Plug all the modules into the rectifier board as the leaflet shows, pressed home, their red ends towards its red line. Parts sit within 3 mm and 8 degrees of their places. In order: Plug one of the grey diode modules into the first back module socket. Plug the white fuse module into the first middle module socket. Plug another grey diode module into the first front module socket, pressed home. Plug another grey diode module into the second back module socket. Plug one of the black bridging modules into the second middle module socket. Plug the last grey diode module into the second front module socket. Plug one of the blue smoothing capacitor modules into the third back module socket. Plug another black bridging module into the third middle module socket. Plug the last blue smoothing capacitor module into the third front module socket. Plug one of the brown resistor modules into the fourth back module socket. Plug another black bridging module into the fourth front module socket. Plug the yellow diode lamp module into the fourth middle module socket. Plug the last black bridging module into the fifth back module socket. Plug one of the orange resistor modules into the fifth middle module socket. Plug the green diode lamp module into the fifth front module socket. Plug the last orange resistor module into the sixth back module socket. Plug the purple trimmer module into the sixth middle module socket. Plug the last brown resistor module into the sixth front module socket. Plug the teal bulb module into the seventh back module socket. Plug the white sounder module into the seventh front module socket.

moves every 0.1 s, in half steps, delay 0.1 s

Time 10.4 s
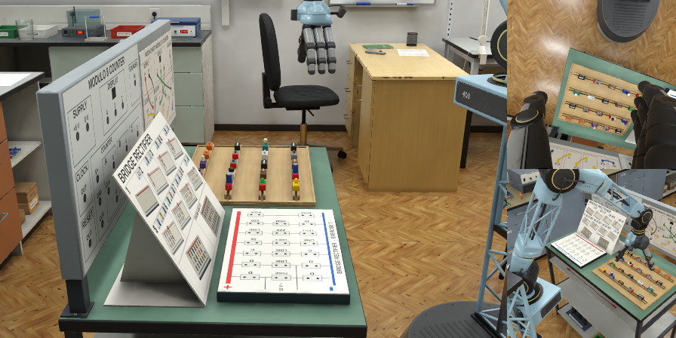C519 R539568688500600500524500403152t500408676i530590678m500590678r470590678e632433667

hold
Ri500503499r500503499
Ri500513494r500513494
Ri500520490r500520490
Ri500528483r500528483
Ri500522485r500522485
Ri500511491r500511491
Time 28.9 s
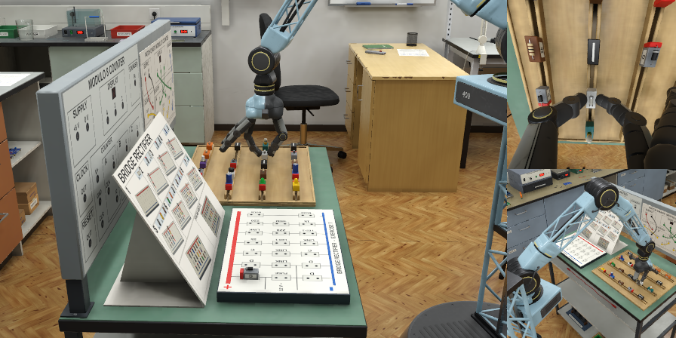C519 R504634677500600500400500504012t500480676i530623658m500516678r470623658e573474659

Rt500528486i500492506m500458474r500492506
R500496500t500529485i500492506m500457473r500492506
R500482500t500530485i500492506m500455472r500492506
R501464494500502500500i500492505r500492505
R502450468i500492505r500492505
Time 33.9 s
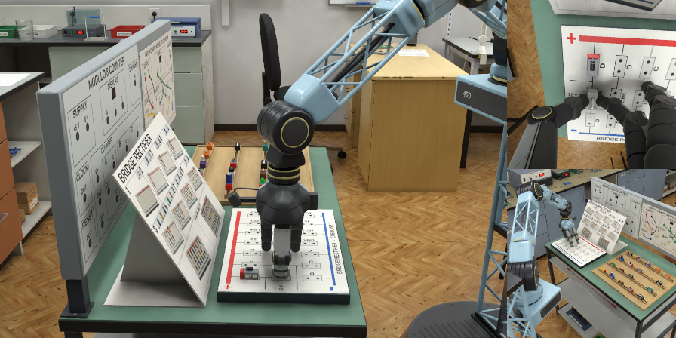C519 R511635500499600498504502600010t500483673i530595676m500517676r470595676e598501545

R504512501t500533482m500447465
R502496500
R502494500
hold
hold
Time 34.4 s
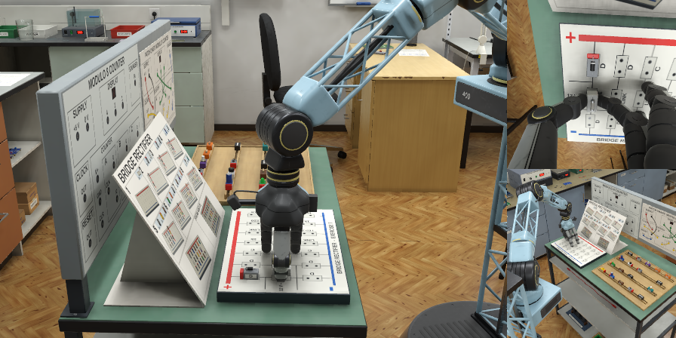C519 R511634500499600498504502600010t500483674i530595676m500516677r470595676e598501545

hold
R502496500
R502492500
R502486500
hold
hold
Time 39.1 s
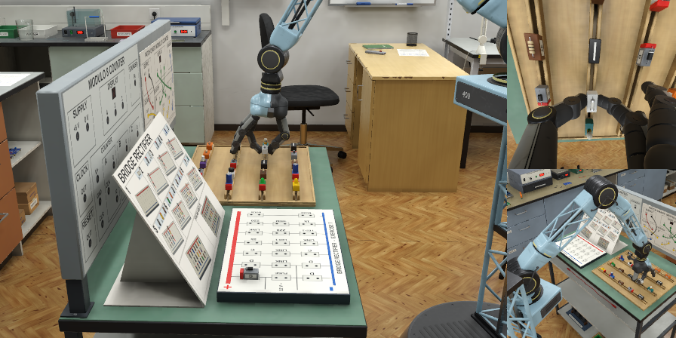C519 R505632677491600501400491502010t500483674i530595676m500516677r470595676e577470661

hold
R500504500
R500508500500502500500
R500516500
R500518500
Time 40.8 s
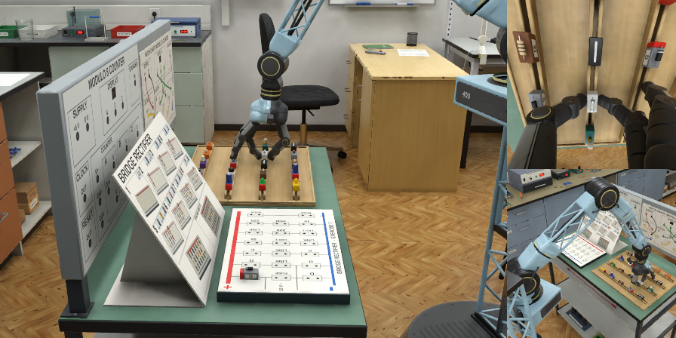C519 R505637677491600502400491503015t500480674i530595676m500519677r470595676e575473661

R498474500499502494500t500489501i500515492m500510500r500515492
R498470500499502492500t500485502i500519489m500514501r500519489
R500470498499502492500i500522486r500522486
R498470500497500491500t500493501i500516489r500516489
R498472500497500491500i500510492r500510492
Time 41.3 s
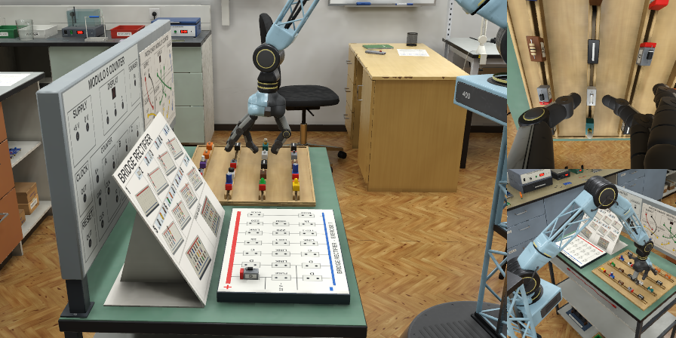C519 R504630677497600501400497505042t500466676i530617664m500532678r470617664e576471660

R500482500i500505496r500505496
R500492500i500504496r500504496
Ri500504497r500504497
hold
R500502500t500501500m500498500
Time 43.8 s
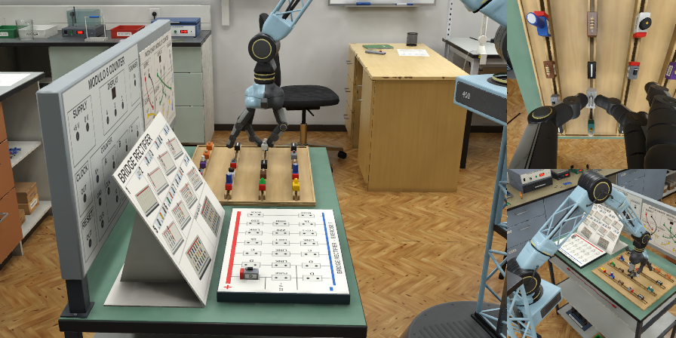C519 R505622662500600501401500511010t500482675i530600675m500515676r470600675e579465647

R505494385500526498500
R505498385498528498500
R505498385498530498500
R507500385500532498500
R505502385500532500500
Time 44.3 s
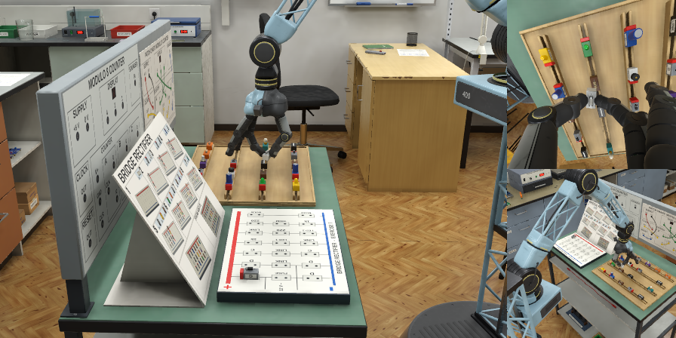C519 R506621632501600500407501536010t500482675i530600675m500515676r470600675e579464626

R505500385498532500500
R504500387498534500500
R505500385500534500500
R505500383500534500500
R505500385498536500500
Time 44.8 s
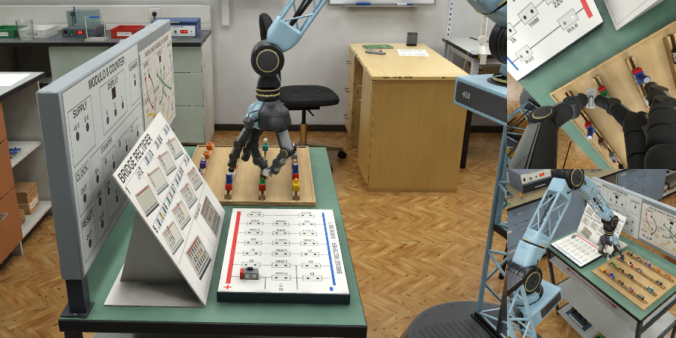C519 R507621602502600499422502563010t500482675i530600675m500515676r470600675e582465605

R506502389498536500500
R506502387498536500500
R505500383498536500500
R505500385498534500500
R504500387500534500500
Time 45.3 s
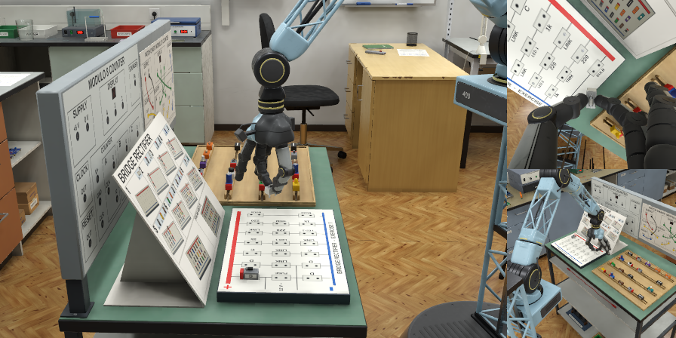C519 R509621572502600497447503585010t500482675i530600675m500515676r470600675e586470586

R505500385500534502500
R507500385498534502500
R507500385498532500500
R504500387498530500500
R505502385498528500500
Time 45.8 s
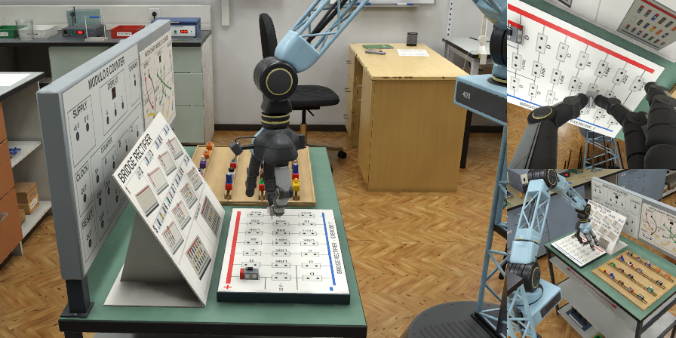C519 R510621542501600496475504597010t500482675i530600675m500515676r470600675e593477568

R505502385498528502500
R505504385498526502500
R507508385500524502500
R505516393500520502500
R505526405498514502500
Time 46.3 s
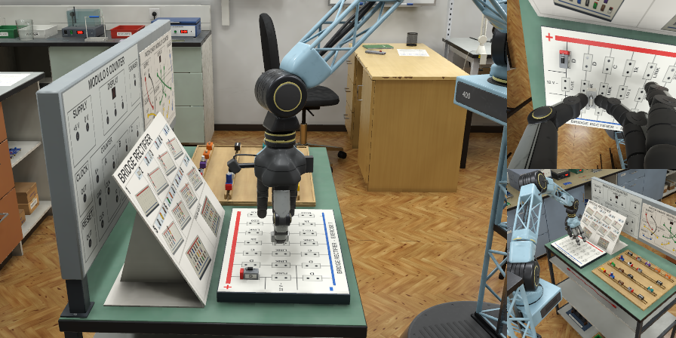C519 R512623512500600496499504600010t500482675i530600675m500515676r470600675e598489552

R501534439
R501536472
R499522494
R500508500
hold
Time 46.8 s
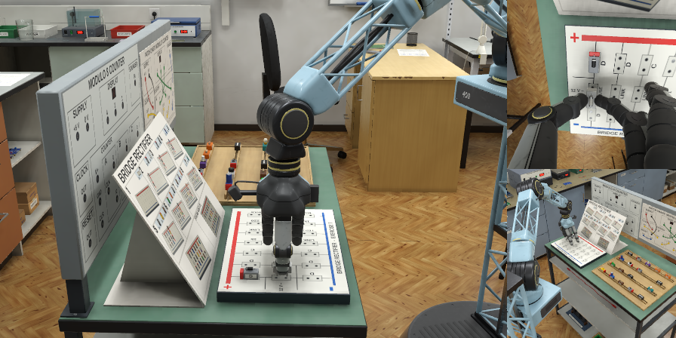C519 R512630500499600495504505600010t500482675i530600675m500515676r470600675e598496547

R500498502500500500500
R500498502
hold
R500500502502500498500t500535480m500452468
R498502502504500499500
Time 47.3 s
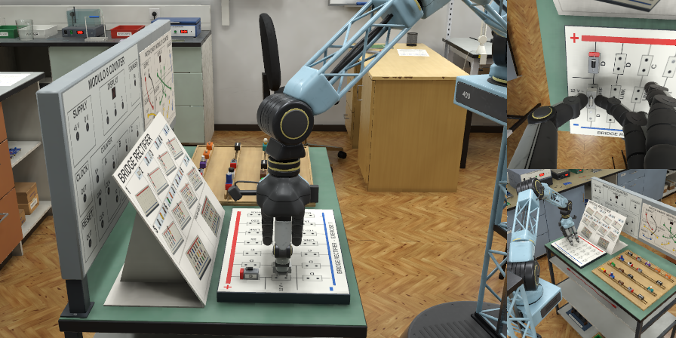C519 R512630500499600495504505600010t500482675i530600675m500515676r470600675e598497547

R500510500
R500516500502500500500
R500518500
R502518502
hold
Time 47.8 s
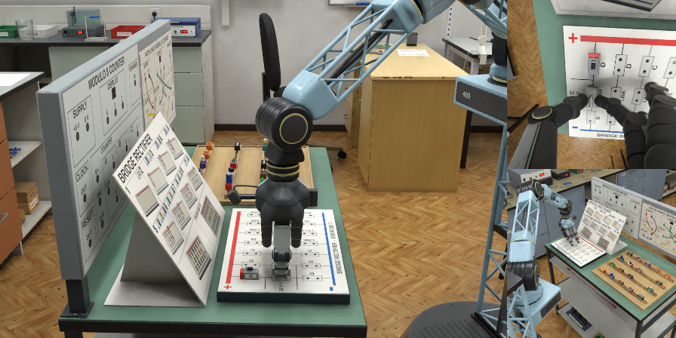C519 R512632500500600497504503600010t500482674i530600675m500515676r470600675e597499546

R502510502
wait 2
R502516502
R502526502
R502534502
R502540502t500534481m500450466
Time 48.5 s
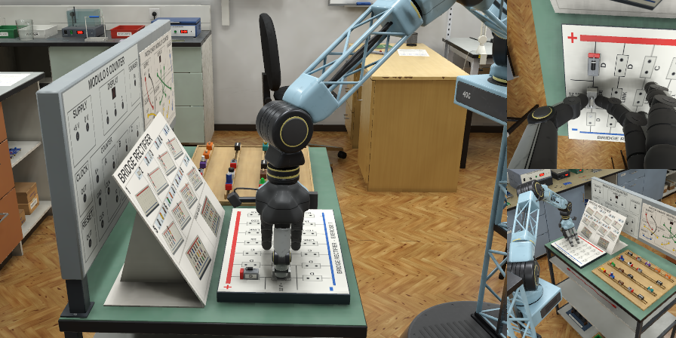C519 R512634500499600497504503600010t500482674i530600675m500516676r470600675e597500546

R502538502
R503532505
R501518504
R502502502
R502500502
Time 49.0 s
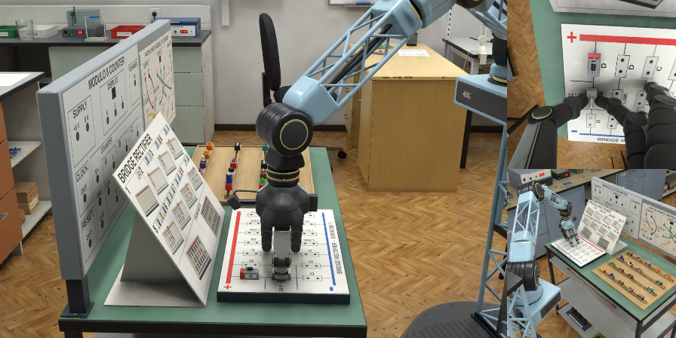C519 R512634500500600497504503600010t500482674i530600675m500516676r470600675e597500546

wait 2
R502500502t500518492m500472486
Rt500501500m500499500
R501498504t500499500m500500501
R501494504m500501500
R501482504t500500499
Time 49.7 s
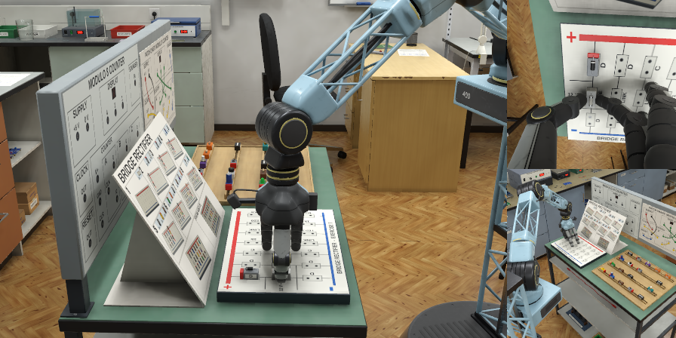C519 R512633501500600497504503600015t500479675i530600675m500517677r470600675e597499546

R503464509m500501499
R504450535500498500500t500497499i500502499m500505500r500502499
R506448566500494500500t500491501i500513492m500510501r500513492
R506458592500486500500t500487501i500518488m500513501r500518488
R509474607500480498500t500488501i500517488m500512501r500517488
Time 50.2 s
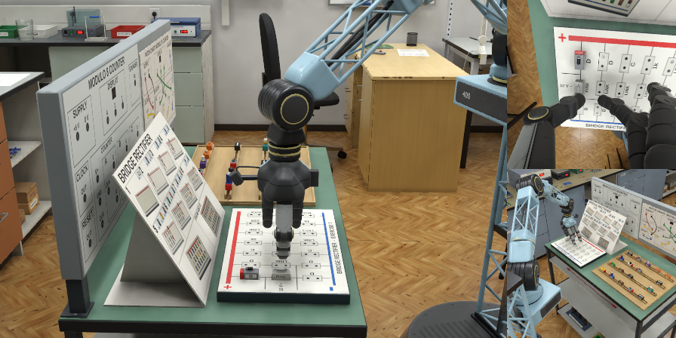C519 R513623513499600497499503600029t500473675i530610669m500526677r470610669e599486553

R510488616502476498500t500492501i500512491r500512491
R510494616502474498500i500508493r500508493
R510498614502472498500i500505495r500505495
R508498613502470498500
R510500614500470498500t500499500i500503497r500503497
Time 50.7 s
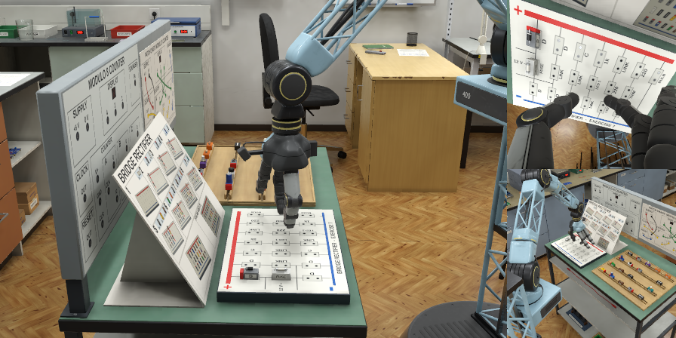C519 R515621542500600498474502597044t500465676i530619662m500533678r470619662e596473569

R510498616500468500500i500503497r500503497
R510498614502466500500i500503497r500503497
R510498614502466498500i500503497r500506495
R512500612502466498500i500503497
R510500616500466500500r500508493
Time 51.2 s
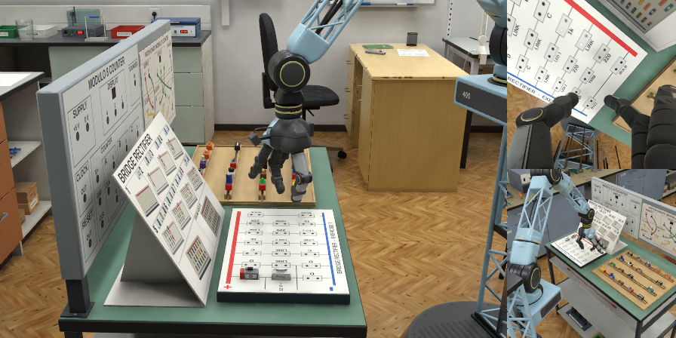C519 R518621572501600499446501584045t500465676i530617664m500533678r470622660e591464587

R510500614500464500500r500503497
R510498614502464498500
R510500614502464498500i500506495
R510498614500466500500
R510500614500466500500
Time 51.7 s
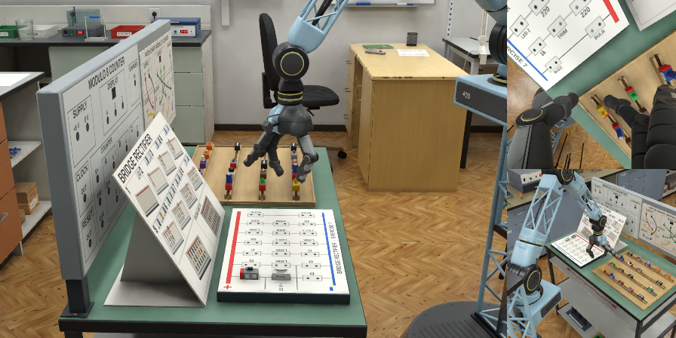C519 R520621602501600499422501562045t500465676i530617664m500533678r470624657e588459608

R510498614500466500500i500505496
R510498614500466500500i500505496
R512500614502468500500i500505496
R510500616502468500500i500504496
R510500612500468500500
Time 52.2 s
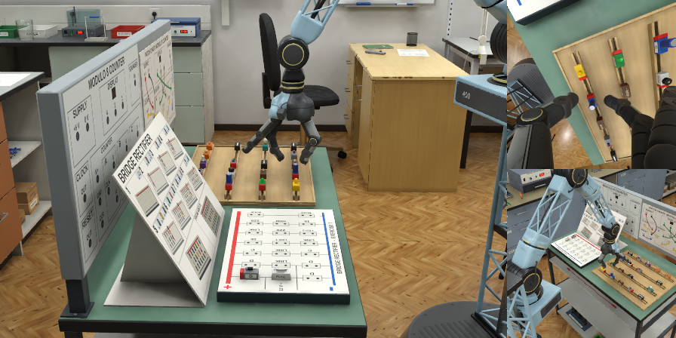C519 R523621632500600500406500535045t500465676i530623659m500533678r470625657e587456629

R510500614500470500500
R510500616500472500500
R510500614500474500500
R510502612500478500500
R511508608500482500500
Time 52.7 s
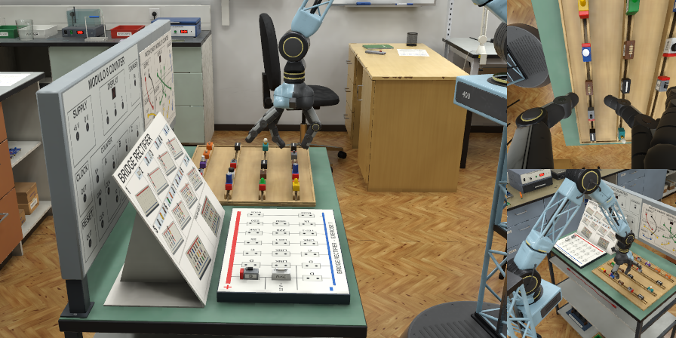C519 R525621662500600500401500510045t500465676i530624657m500533678r470625657e588456650

R509516597500488500500
R507526564502494500500
R503530531502498500500
R501520506
R500508502
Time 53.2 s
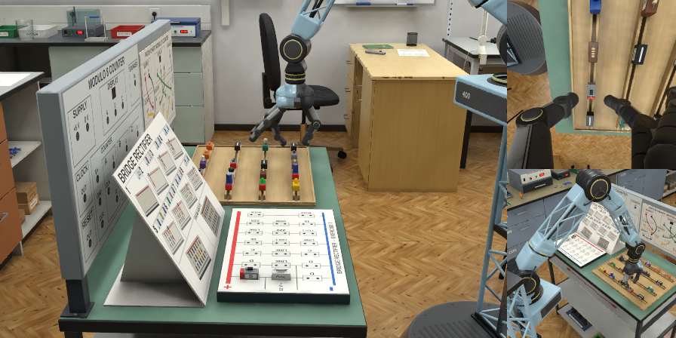C519 R527626677500600500400500504045t500465676i530624657m500533678r470625657e586460660

hold
hold
hold
hold
R500516498500502500500t500503500m500497500
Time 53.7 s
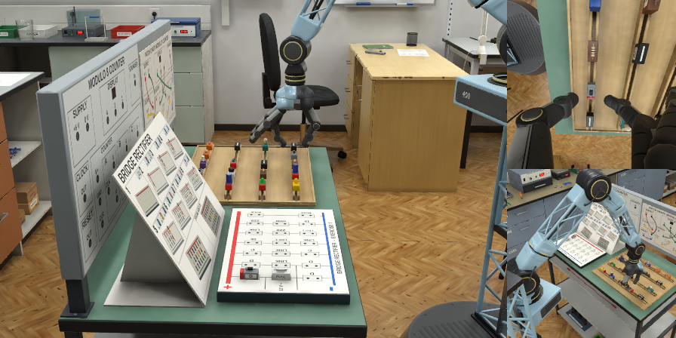C519 R527627677500600501400500504045t500465676i530624657m500533678r470625657e586460660

R501532496500504500500t500507500m500494500
R501538496t500510500m500490500
R500530498t500511500m500489500
R502518500t500512500m500488500
R500506500t500502500m500499500
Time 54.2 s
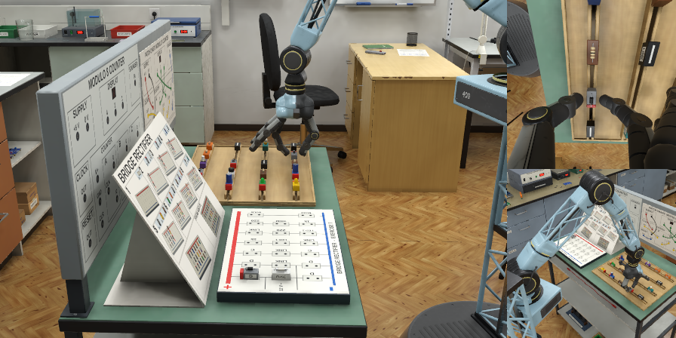C519 R527634676500600500400500506021t500476676i530624657m500521678r470625657e582465661

Rt500510497i500497503m500485495r500497503
Rt500523490i500494505m500466483r500493506
Rt500535482i500493506m500451469r500493506
Rt500536480i500492506m500451467r500492506
Ri500492506r500492506
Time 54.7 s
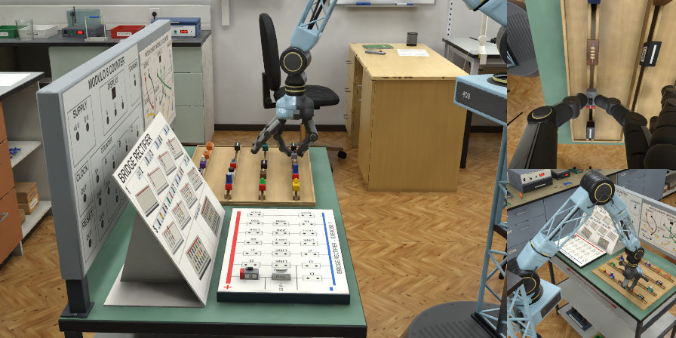C519 R527634676500600500400500506010t500481675i530617663m500515676r470617663e582465661

Ri500492506m500451467r500492506
R500496500i500492505r500492505
R500480500i500492505r500492505
R499462496i500492505r500492505
R499440473i500492505r500492505
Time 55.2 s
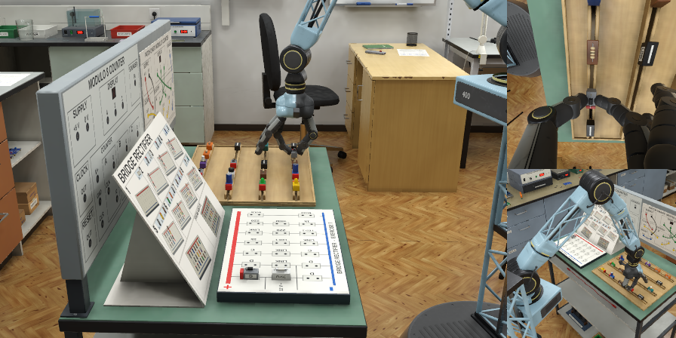C519 R527630676500600501400500506010t500481675i530605671m500515676r470605671e584462660

R500432445500496500500i500492504
R499440414500488498500
R500460396500480498500
R500480386500476498500i500496501
R501492384500474498500
